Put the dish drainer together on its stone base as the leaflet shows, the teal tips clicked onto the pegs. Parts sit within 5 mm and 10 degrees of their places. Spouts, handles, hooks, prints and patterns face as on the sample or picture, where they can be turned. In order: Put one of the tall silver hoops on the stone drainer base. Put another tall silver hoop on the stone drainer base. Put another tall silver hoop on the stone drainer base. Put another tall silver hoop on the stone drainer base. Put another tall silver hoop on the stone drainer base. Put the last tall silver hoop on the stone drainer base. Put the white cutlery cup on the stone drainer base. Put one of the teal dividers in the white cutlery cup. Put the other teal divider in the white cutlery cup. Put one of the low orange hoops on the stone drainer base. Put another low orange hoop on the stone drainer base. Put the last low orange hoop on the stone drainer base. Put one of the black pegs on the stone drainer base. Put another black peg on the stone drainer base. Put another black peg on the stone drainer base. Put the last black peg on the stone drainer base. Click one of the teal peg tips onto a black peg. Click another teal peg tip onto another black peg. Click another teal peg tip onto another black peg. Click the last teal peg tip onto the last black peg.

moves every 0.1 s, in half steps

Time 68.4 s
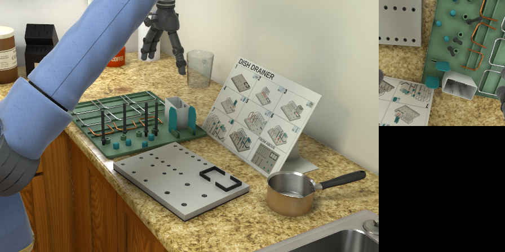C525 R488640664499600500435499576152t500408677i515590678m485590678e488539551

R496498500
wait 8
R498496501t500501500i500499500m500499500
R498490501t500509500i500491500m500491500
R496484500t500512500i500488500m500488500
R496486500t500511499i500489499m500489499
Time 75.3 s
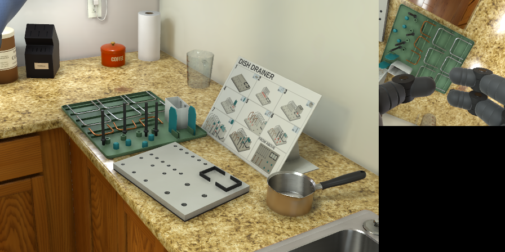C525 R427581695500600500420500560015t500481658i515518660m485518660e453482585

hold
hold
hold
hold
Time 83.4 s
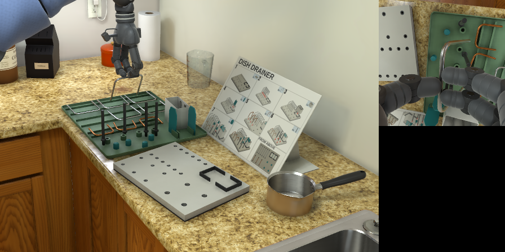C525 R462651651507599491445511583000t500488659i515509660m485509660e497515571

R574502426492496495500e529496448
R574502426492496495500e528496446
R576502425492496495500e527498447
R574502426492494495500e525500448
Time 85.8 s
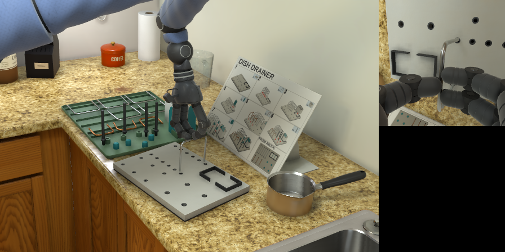C525 R513681603519596477439529573000t500488659i515509660m485509660e519532540

R504502499
R502502499
R499500498
hold
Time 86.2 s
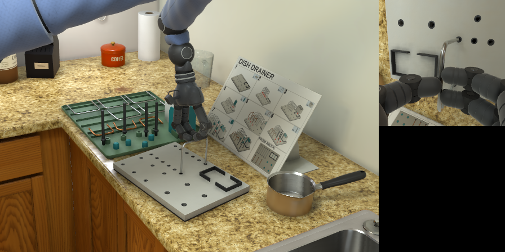C525 R514682603519596477439530573000t500488659i515509660m485509660e520533539

R497496499
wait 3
R496496501498502501500
R496494501
R498494501500500500500
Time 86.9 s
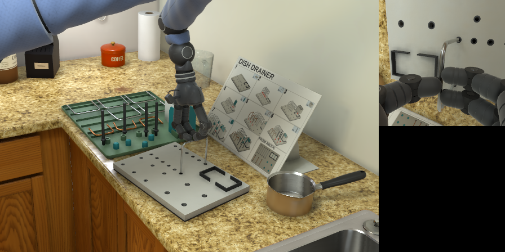C525 R514681603518595476439530573000t500488659i515509660m485509660e520533540

R497496499
hold
hold
R496498501t500504497m500498500
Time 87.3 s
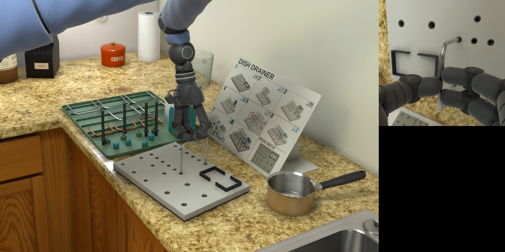C525 R514681603518596477439530573000t500488659i515509660m485509660e520533540

R496500501
R496502500
R496502500
R496504500
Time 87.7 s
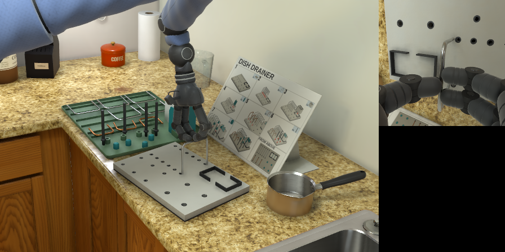C525 R514682603518596477439530573000t500488659i515509660m485509660e520534540

R498504501
hold
R497500499
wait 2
R497498499
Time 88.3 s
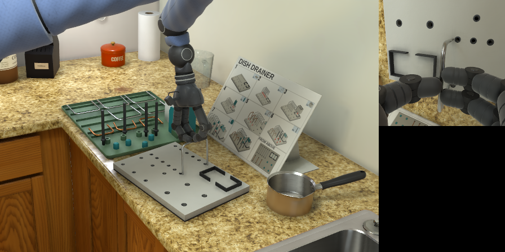C525 R514683603518596477439530573000t500488658i515509660m485509660e520534540

R497494499
R497492499
R496490500
R496488500
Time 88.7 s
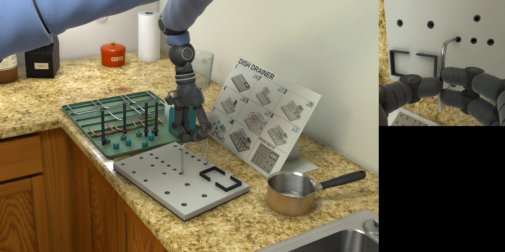C525 R514682603518596477439530573000t500488658i515509660m485509660e520534540

R496488500
hold
hold
hold
R497496499502500499500
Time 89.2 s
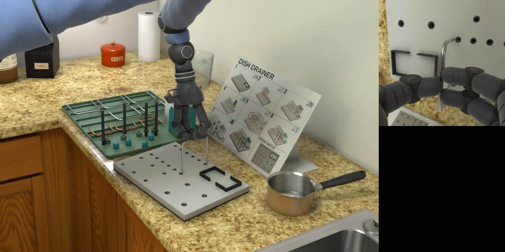C525 R514681603518596477439530573000t500488658i515509660m485509660e520533540

R497496499503500501500
R497498499504500505500
R497498499506500504500e516522468
R497498499506500504500e520532462
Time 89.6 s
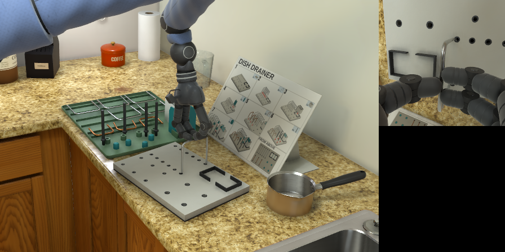C525 R514681603516597480438526574000t500488658i515509660m485509660e521535535

R496498501507500506500e518530463
R498498501506502504500
hold
hold
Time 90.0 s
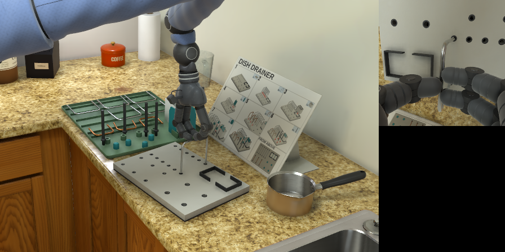C525 R514681604513598483438522576000t500488658i515509660m485509660e524538530

hold
R496498500
R496500500
R496502500
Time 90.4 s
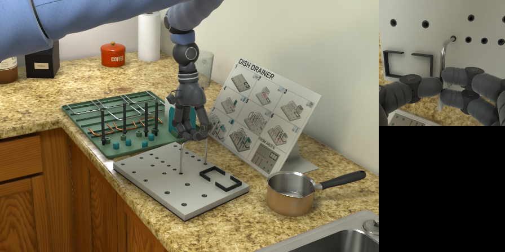C525 R514682604513598483438522576000t500488658i515509660m485509660e524538530

R496502500
R497504499
R497504499
hold
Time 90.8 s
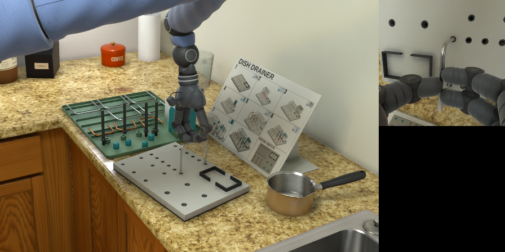C525 R513683604513598483438522576000t500488658i515509660m485509660e524539531

hold
R496504500502498499500t500504497i500497498m500497498
R497512499503498501500t500506496i500496497m500496497
R497518499
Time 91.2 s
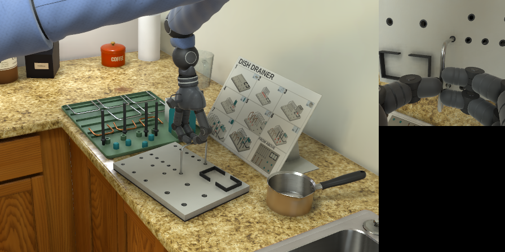C525 R514685604513598484437521575000t500489658i515509660m485509660e524540530

R497520499501500502500t500506497
R496520500501500502500
R497518499i500495498e511532489
R497512499
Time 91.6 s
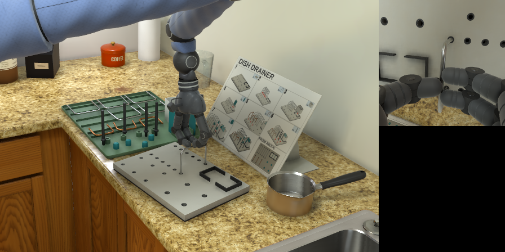C525 R513687604512598484437520575000t500489657i515509659m485509659e525543530

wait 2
Rt500503499i500498499m500498499
Rt500501500i500499500m500499500
R499504498t500498500i500502500m500502500
R499500498t500497500i500503500m500503500
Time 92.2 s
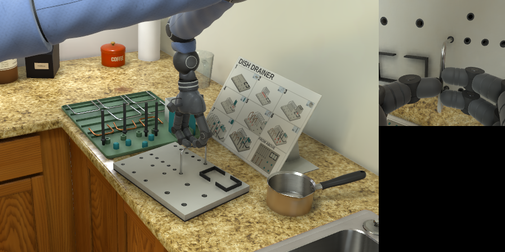C525 R513688604512598484437520575000t500488657i515509659m485509659e526544529

R497494499t500496500i500505500m500505500
R496482500t500494501i500507501m500507501
R493464503502500499500
R490454508t500497501
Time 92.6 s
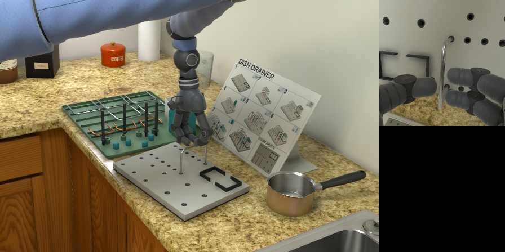C525 R513685604512598485437519575012t500482658i515516660m485516660e526543528

R484446519501502502500i500502500m500502500
R476448533501502502500e490476519
R468456549503502501500e485476538
R458466563503502501500
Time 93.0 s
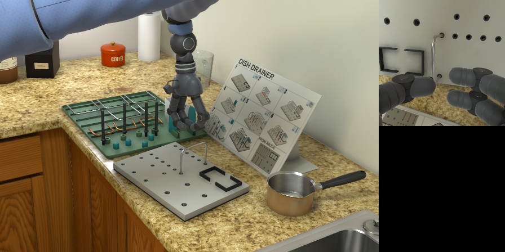C525 R509675611511598486438518576015t500481658i515518660m485518660e523537531

R451478577503502503500
R445488584503502503500
R442494589503502503500e478506577
R442498589505504502500e475506578
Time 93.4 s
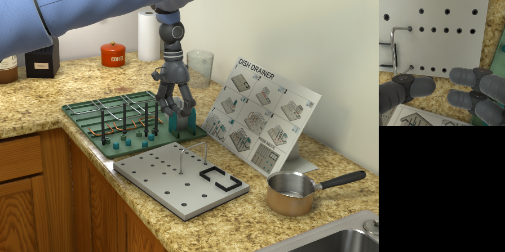C525 R499672628509599488439515578015t500481658i515518660m485518660e519537547

R440498590506504504500e475508574
R440498590506502504500e474512572
R442496589506502504500e472514571
R442498589505502502500e469514570
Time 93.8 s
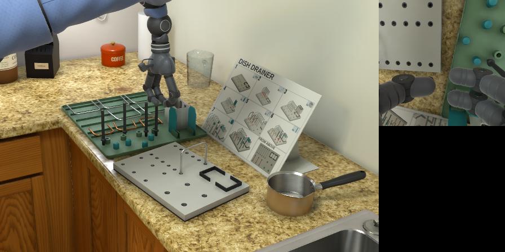C525 R487672648506599491440511579015t500481658i515518660m485518660e512538563

R443498591505504502500e467516571
R440498590506504504500e465518569
R442500589506502504500
R442500589507502502500
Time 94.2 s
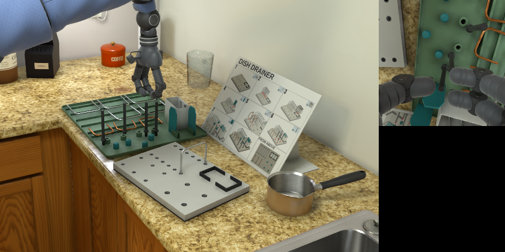C525 R475673667503600494442507581015t500481658i515518660m485518660e504540579

R442506589507502502500
R443516586505502502500e455530571
R448528580505502502500e455534567
R451542573505502502500e459544561
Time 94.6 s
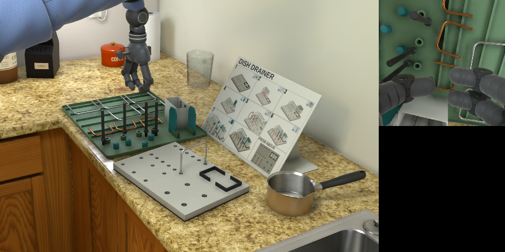C525 R465675684502600497443504582015t500481658i515518660m485518660e494546594

R459558561505502502500e467558554
R469570548505502502500e474564544
R478578532e478560537
R485576521
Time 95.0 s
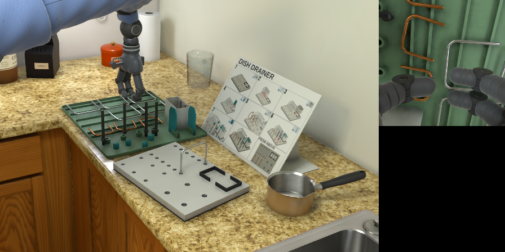C525 R457691697500600499444501583015t500481658i515518660m485518660e488557604

R489560511
R495546504
R497530499
R497516499
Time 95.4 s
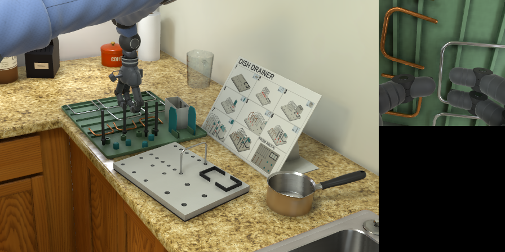C525 R456702699500600499444501583015t500481658i515518660m485518660e486565607

hold
hold
hold
R497506499
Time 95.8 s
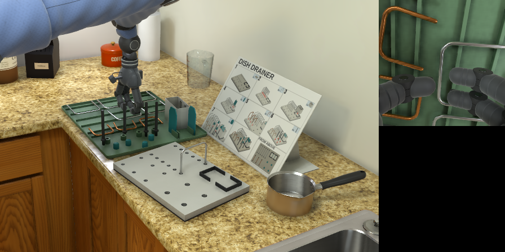C525 R456702699500600500444500583015t500481658i515518660m485518660e486565607

R500516500502502499500
R500522500
R500518500
R497514499
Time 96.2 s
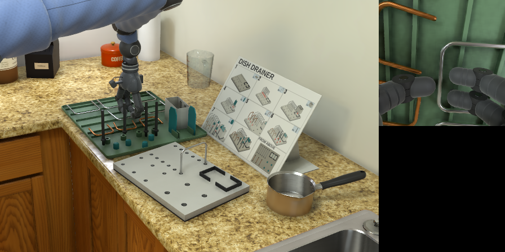C525 R456707699500600500445500584015t500481658i515518660m485518660e486568607

R497512499500500500500
hold
hold
hold
Rt500506500i500495500m500495500
